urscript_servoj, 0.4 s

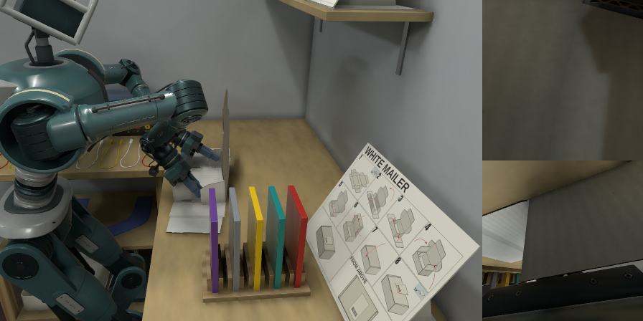R joints 100 -6 -126 112 -122 83 -35, 393 0 36, 61 -20 -77, 31 95 0, 12. L joints 69 67 -110 123 -17 -42 100, 476 218 44, 84 -27 -47, 31 95 -1, 2. Torso joints 385. Base. Camera 294 -1061 664, 19 88 -44, 98 -20 2
servoj([1.7414, -0.1089, -2.1990, 1.9498, -2.1308, 1.4506, -0.6036]) # right
rq_move(227) # right
servoj([1.2104, 1.1715, -1.9217, 2.1528, -0.3037, -0.7245, 1.7459]) # left
rq_move(250) # left
set_torso([0.385])
set_base([0.000, 0.000, 0.0000])

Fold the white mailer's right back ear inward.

servoj([1.7330, -0.1085, -2.2228, 1.9674, -2.1575, 1.4559, -0.5722]) # right
rq_move(254) # right
servoj([1.1786, 1.1692, -1.9088, 2.1420, -0.3702, -0.7313, 1.7955]) # left
rq_move(255) # left
set_torso([0.384])
